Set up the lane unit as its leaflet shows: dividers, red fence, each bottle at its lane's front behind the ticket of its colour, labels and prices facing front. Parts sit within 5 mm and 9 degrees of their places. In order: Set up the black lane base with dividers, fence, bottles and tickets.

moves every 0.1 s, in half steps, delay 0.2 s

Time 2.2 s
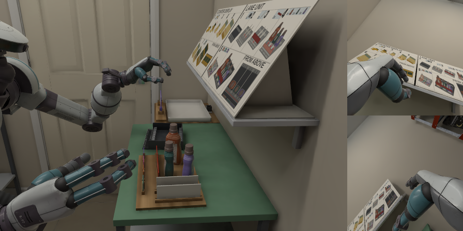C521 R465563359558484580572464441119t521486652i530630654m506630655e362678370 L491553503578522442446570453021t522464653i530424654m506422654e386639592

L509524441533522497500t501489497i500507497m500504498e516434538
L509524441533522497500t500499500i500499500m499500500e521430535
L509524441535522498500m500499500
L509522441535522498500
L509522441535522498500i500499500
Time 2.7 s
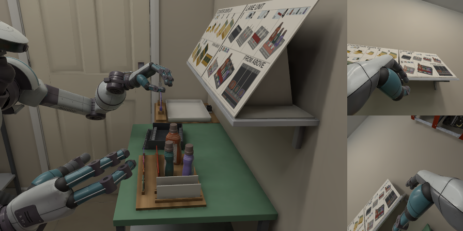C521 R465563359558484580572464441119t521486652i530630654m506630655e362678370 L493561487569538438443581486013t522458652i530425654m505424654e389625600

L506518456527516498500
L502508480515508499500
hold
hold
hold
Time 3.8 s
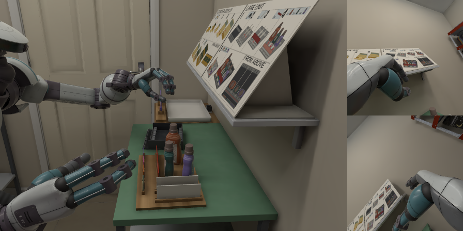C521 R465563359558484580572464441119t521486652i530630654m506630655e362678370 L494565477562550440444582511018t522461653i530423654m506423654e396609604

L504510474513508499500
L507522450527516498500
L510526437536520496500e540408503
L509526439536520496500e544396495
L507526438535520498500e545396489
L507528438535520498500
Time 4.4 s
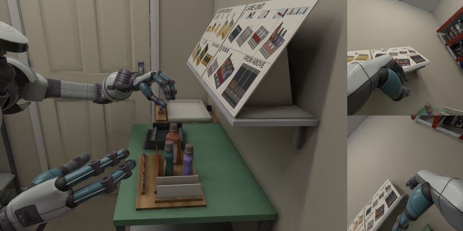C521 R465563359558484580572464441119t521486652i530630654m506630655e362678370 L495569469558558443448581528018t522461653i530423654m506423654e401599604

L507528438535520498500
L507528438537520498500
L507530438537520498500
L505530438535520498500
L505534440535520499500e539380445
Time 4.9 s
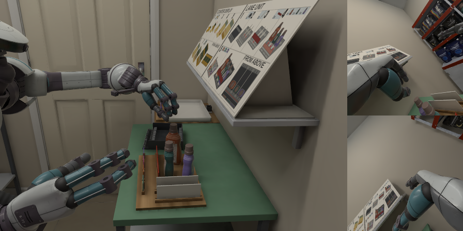C521 R465563359558484580572464441119t521486652i530630654m506630655e362678370 L497577454551572453458569559018t522461653i530423654m506423654e413574598

L507534442535520498500
L508536444535520498500
L506542446535520498500
L507544450535520498500
L506548452535520498500
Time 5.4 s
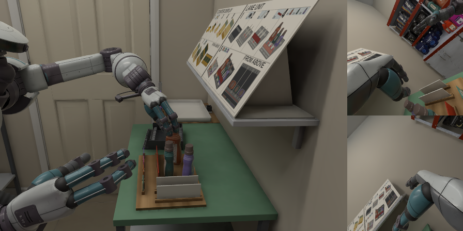C521 R465563359558484580572464441119t521486652i530630654m506630655e362678370 L498586439547583469473547584018t522461653i530423654m506423654e423547584

L505552458535518498500
L504556464533518497500
L504558472529516498500e526494436
L503558478523512499500e522500447
L501548486515506499500
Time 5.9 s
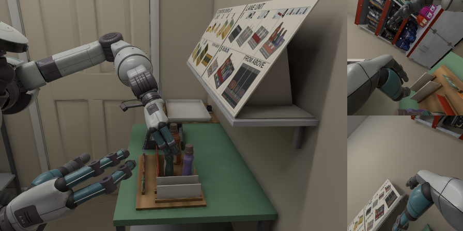C521 R465563359558484580572464441119t521486652i530630654m506630655e362678370 L500599428546588487490520597018t522461653i530423654m506423654e430531563

L499534494506504499500
L502518500
L502510500
L500504500
L498502500502500500500
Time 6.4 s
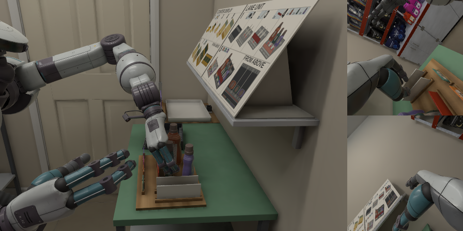C521 R465563359558484580572464441119t521486652i530630654m506630655e362678370 L500610426546589494496508600018t522461653i530423654m506423654e433533555

hold
hold
hold
hold
hold
hold
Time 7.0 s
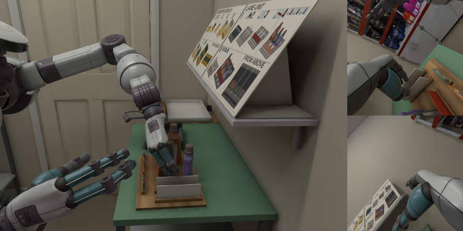C521 R465563359558484580572464441119t521486652i530630654m506630655e362678370 L500611426546589495496508600018t522461653i530423654m506423654e434533555

L500502502
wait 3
L502510500
L502520500500500498500
L502530500
L502534500e505512497
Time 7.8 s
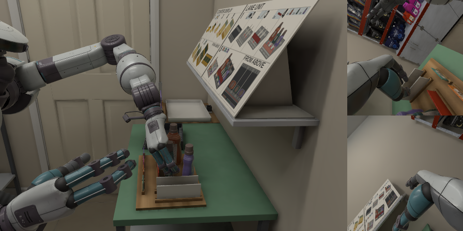C521 R465563359558484580572464441119t521486652i530630654m506630655e362678370 L500611426546589495496508600018t522461653i530423654m506423654e434533555

L502534500e505512495
L502530500e505512495
L500526500e505514497
L500518500e502508500
hold
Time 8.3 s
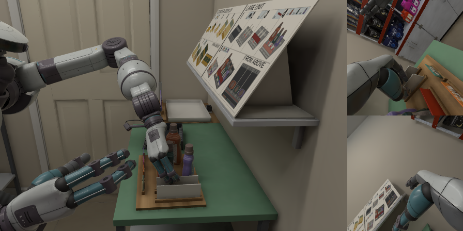C521 R465563359558484580572464441119t521486652i530630654m506630655e362678370 L500620426546589495496507600018t522461653i530423654m506423654e435537554

hold
hold
hold
Lt500499500i500501500m500501500
Lt500495500i500504500m500504500
hold
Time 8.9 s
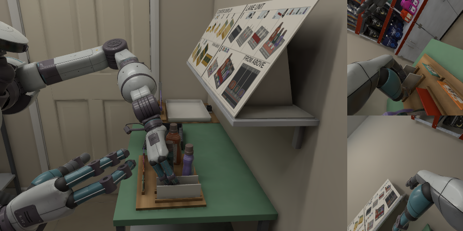C521 R465563359558484580572464441119t521486652i530630654m506630655e362678370 L500622426546588495496508600018t522461653i530423654m506423654e435538554

Lt500496500i500504500m500505500
Lt500496500i500504500m500505500
Lt500496500i500504500m500505500
Lt500496500i500504500m500505500
Lt499496500i500505500m500505500
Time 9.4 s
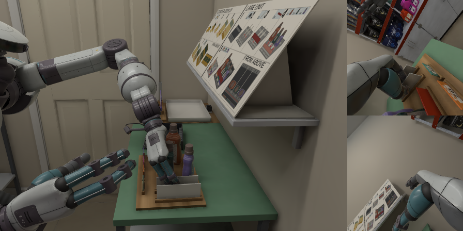C521 R465563359558484580572464441119t521486652i530630654m506630655e362678370 L500622426546588495496508600008t522456653i530428654m506428654e435538554

Lt499496500i500505500m500504500
Lt500496499i500502499m500501499
L500502500t501487495i500506497m500503498
Lt503479491i499511494m500506496
L500498500t503478491i499514494m501507496
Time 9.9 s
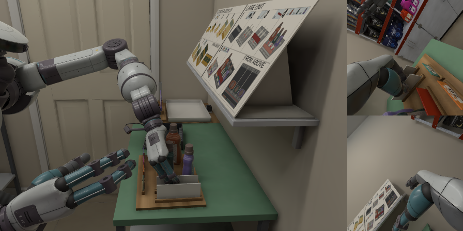C521 R465563359558484580572464441119t521486652i530630654m506630655e362678370 L500622426546588495496508600000t521453654i530433655m506433655e435538554

L500486500m501508496
L498470502
L489452506
L473442510e481462520
L444442521500502500500e472454533
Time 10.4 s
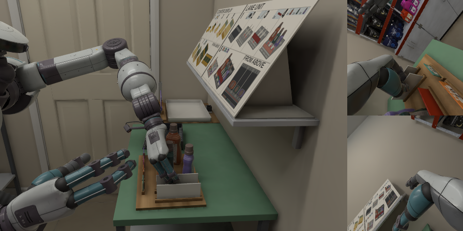C521 R465563359558484580572464441119t521486652i530630654m506630655e362678370 L500619426546589495496508600000t522451652i529433654m506433654e435537555

L419450531e462452551
L401462540500504500500e457462564
L398470545e455468566
L401480558500504502500e451480573
L412486573500504502500e443484582
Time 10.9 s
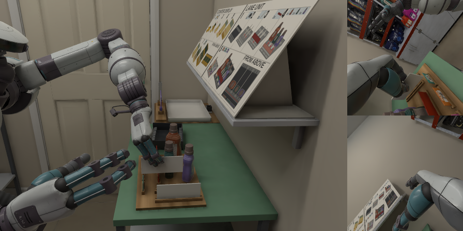C521 R465563359558484580572464441119t521486652i530630654m506630655e362678370 L485606432547588494498508600000t522451652i529433654m506433654e427526565

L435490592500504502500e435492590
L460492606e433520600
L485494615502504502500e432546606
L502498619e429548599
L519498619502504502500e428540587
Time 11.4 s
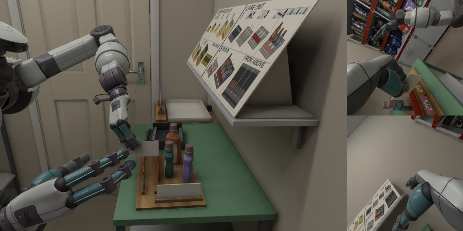C521 R465563359558484580572464441119t521486652i530630654m506630655e362678370 L466602452547588492501509600000t522451652i529433654m506433654e412525588

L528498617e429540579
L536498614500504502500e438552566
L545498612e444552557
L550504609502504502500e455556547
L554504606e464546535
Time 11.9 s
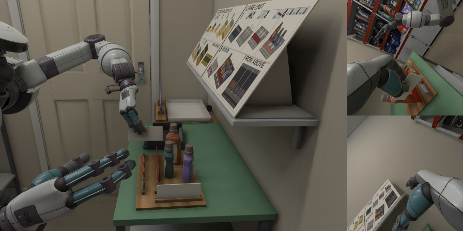C521 R465563359558484580572464441119t521486652i530630654m506630655e362678370 L470601481546588490504509600000t522451652i529433654m506433654e395537610

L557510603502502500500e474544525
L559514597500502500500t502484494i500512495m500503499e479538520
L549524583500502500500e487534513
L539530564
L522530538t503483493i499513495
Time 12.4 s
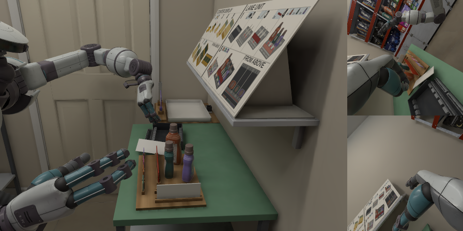C521 R465563359558484580572464441119t521486652i530630654m506630655e362678370 L484602508545588489507509599000t521446651i529434654m506438652e386549619

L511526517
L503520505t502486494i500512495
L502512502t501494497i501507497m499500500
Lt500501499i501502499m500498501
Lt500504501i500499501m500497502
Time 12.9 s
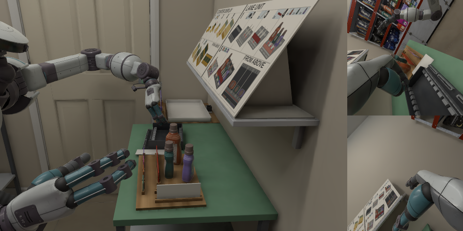C521 R465563359558484580572464441119t521486652i530630654m506630655e362678370 L489609517545588489508509599000t521446651i529434654m506438652e385555620

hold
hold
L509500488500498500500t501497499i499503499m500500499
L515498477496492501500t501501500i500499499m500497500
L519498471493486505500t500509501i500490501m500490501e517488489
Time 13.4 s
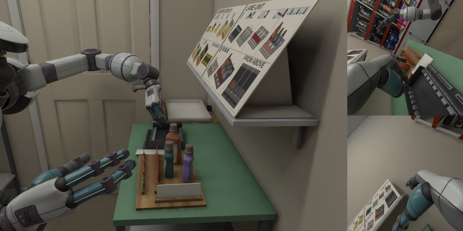C521 R465563359558484580572464441119t521486652i530630654m506630655e362678370 L489610517545588489508509599000t521450652i531433655m506435654e385555620

L518498473489478504500t500515501i500486501m500486501e510482492
L516498475487474505500t500513501m500488500e510480490
L513498476485470505500
L515498479484466507500i500499499
L513500480484466507500
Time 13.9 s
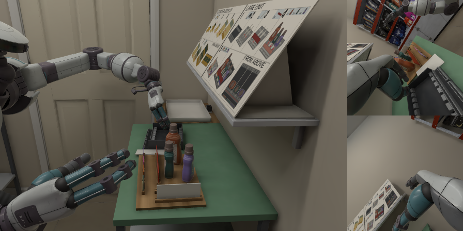C521 R465563359558484580572464441119t521486652i530630654m506630655e362678370 L494610511544589489493515599020t521462653i530421655m506422654e388552618

L513498480482466506500e505454487
L512500482483466504500e506444483
L510498482485466505500e507460485
L511496480484468507500e510494492
L510500482484468507500
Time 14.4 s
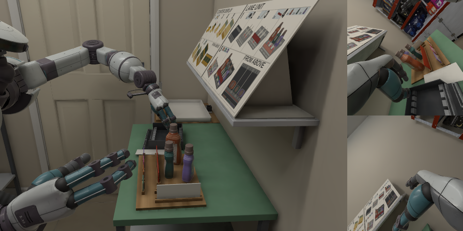C521 R465564359558484580572464441119t521486652i530630654m506630655e362678370 L497610506541591489463527589024t521465653i530420654m506420654e390542615

L512502482482466506500
L514500483483466504500
L512500482483466504500
L512500482485466505500
L514504483484464507500e523548491
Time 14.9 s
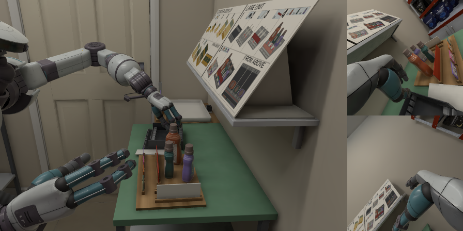C521 R465563359558484580572464441119t521486652i530630654m506630655e362678370 L500609501538592488437535570024t521465653i530420654m506420654e393548614

L514506483484464507500e526540485
L513508480482466506500e526538483
L513510480483466504500
L512514482485468505500
L510520484489472506500
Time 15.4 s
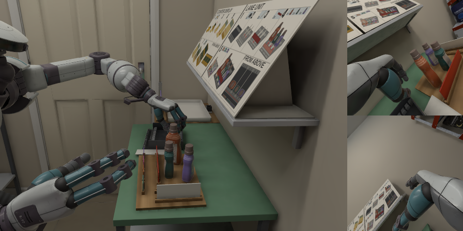C521 R465563359558484580572464441119t521486652i530630654m506630655e362677370 L503610496536592486418539542024t521465653i530420654m506420654e399559611

L507526487491476504500
L506528493493484503500
L502526498496490501500
L502518500
L500510500498496500500
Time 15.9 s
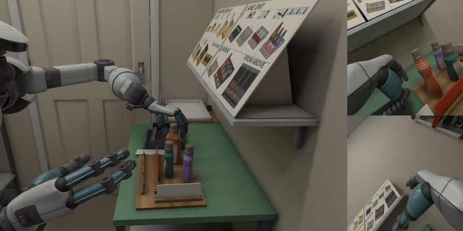C521 R465563359558484580572464441119t521486652i530630654m506630655e361677370 L505615493536592485409538518024t521465653i530420654m506420654e405568607

hold
hold
hold
L502506500502500500500e505494495
L502516498e505496497
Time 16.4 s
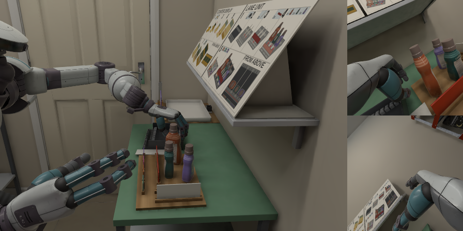C521 R465563359558484580572464441119t521486652i530630654m506630655e362677370 L506618493536592484409538514024t521465653i530420654m506420654e405571606

L502526498502502502500e505504495
L502532500
L500532500500500500500
L498532500
L498528500
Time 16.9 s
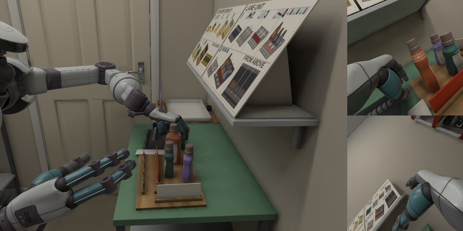C521 R465563359558484580572464441119t521486652i530630654m506630655e362678370 L506623493535593485408537516024t521465653i530420654m506420654e406572606

L500524500
L498518500
L494512499
L490508500
L487504501
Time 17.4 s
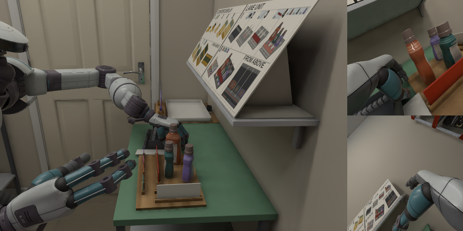C521 R465563359558484580572464441119t521486652i530630654m506630655e362678370 L506629493535592485408537515024t521465653i530420654m506420654e406577605

L484502500e495494505
L482502500
L477502501
L473502500
L471502502
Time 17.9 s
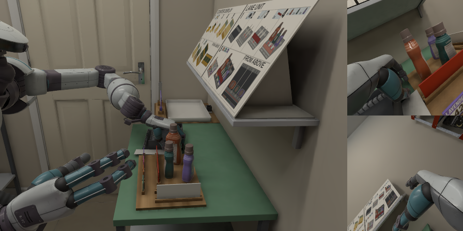C521 R465563359558484580572464441119t521486652i530630654m506630655e362678370 L502630493535592485409538515024t521465653i530420654m506420654e404577607

L469502499
L469502501
L467502501e488498510
L467502501
L466502499
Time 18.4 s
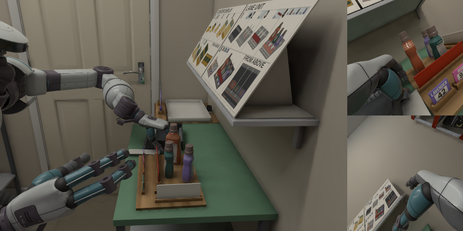C521 R465563359558484580572464441119t521486652i530630654m506630655e362678370 L494631493535592485409538515023t521463653i530420654m506420654e401578609

L467502499t500502501
L471502502
L475504503
L477504501
L480504498t499504500e495496505
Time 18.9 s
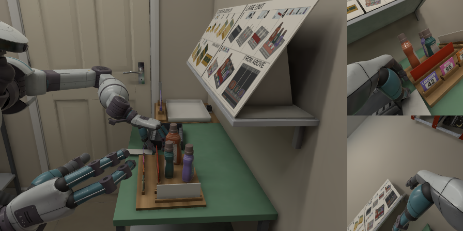C521 R465563359558484580572464441119t521486652i530630654m506630655e362678370 L486630493535592485409538515022t522463653i530420654m506420654e398579612

L484502499t499505501
L490502500
L494504501t500505501
hold
hold
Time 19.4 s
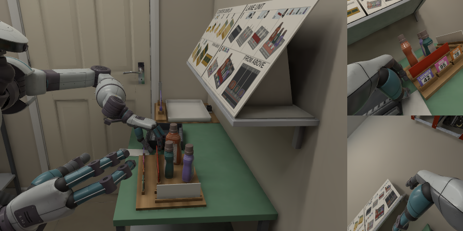C521 R465563359558484580572464441119t521486652i530630654m506630655e362678370 L482630493535592485409538515023t521463653i530420654m506420654e396579613

hold
L496502501t499506501
L492502500
L490502500
L492502500t500505501
L494500501
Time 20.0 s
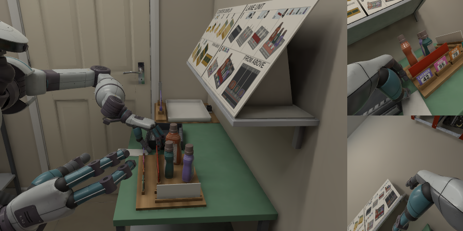C521 R465563359558484580572464441119t521486652i530630654m506630655e362678370 L481630493535592485409537515024t521464653i530420654m506420654e395579613

L498494500
L502480500
L504462499502502500500t500501500
L498446498507506504500t500497499e506452501
L489442495515510505500t500496499e511434496
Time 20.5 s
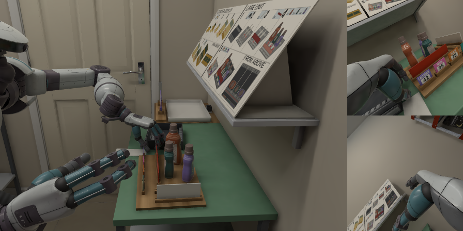C521 R465563359558484580572464441119t521486652i530630654m506630655e362678370 L480628493535592485408537515028t521468654i530420654m506420654e395578614

L479452495523514509500
L471468492528518510500
L472482490532522513500
L472488488532524513500
L476490489532522513500e527440471
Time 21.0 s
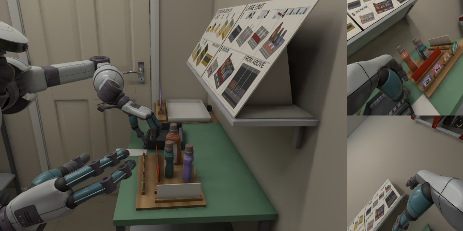C521 R465563359558484580572464441119t521486652i530630654m506630655e362678370 L475617493529596498409528532025t521465653i530420654m506420654e397564613

L476494487532522513500e530440466
L476496487534522514500
L475498484534522514500
L475502484531520515500
L477502483531520515500
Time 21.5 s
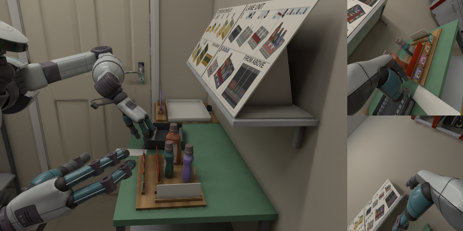C521 R465563359558484580572464441119t521486652i530630654m506630655e362677370 L468615491520596521416506555025t521465653i530420654m506420654e404550606

L477504485532522513500e533454452
L475508482532522513500
L475510482532522513500
L477508483534522514500
L477512485534522514500
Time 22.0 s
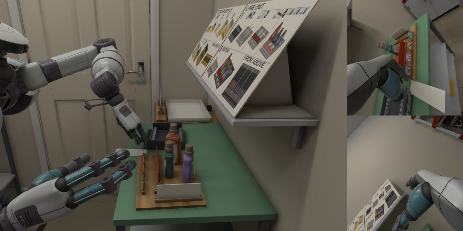C521 R465563359558484580572464441119t521486652i530630654m506630655e362678369 L462616488516588544429479568025t521465653i530420654m506420654e413539594

L475512482532522513500
L475512482532522513500e535472432
L477514485532522511500e533472434
L477514485532522511500e532474429
L475516484532520513500e531482431
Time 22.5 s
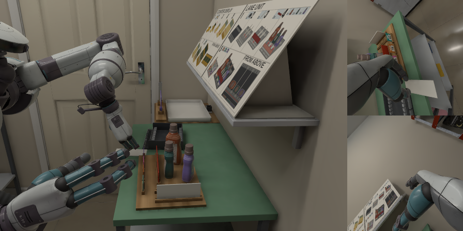C521 R465563359558484580572464441119t521486652i530630654m506630655e362678370 L456618485518574565447452570025t521465653i530420654m506420654e422532578

L477514485532520513500e530484429
L477516485532522513500e528488426
L475516484532522513500e527488424
L475518484532522513500
L475518484532522511500
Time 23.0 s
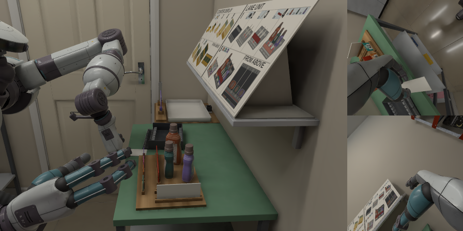C521 R465563359558484580572464441119t521486652i530630654m506630655e362678370 L450622482525556579467428561025t521465653i530420654m506420654e430527560

L476518487532522511500
L474518488532520513500
L474518490532520513500
L473520492532522513500e514502425
L475518494532522511500e512506425
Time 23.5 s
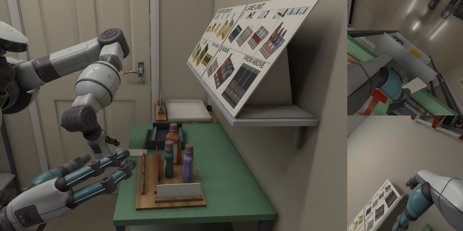C521 R465563359558484580572464441119t521486652i530630654m506630655e362678370 L444625479537535586486411543025t521465653i530420654m506420654e435526541

L475520503532520511500e516528444
L474524509530520513500e521556468
L478530516526518512500e522572484
L484532517523516509500e520572494
L491532512515510505500e515566499
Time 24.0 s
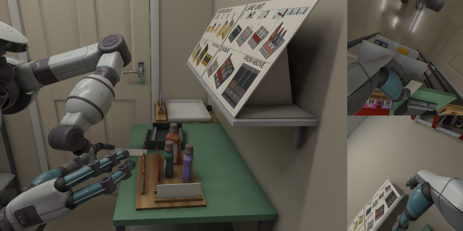C521 R465563359558484580572464441119t521486652i530630654m506630655e362678370 L438630479551516585502402518025t521465653i530420654m506420654e440532526

L494530507510506502500e512554503
L500520502e507542504
L498512502e505534507
L500504500500500500500e502520509
hold
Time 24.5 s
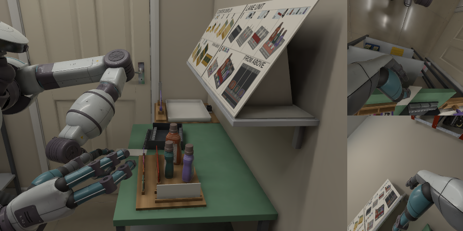C521 R465563359558484580572464441119t521486652i530630654m506630655e362678370 L436636481556509582506400507025t521465653i530420654m506420654e443547526

hold
hold
L506498511e496476501
L513498523502498500500e492452498
L519496533e491454512
